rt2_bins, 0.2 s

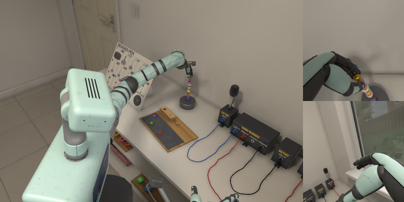R 432 -111 438, 36 82 -44, 93 -30 21, 81, tips 13 -10 103, 18 89 104, 3 90 105. L 411 776 212, 33 -5 -94, -12 -99 1, 15, tips 13 -24 104, 21 -51 105, 6 -52 105. Base. Camera 318 -456 981, -8 78 -62, 99 10 0

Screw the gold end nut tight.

0 128 128 128 128 128 128 0 128 128 128 128 128 128 128 128 128 128 127 128 129 129 201 225 127 126 128 127 132 128 128 131 128 128 128 128
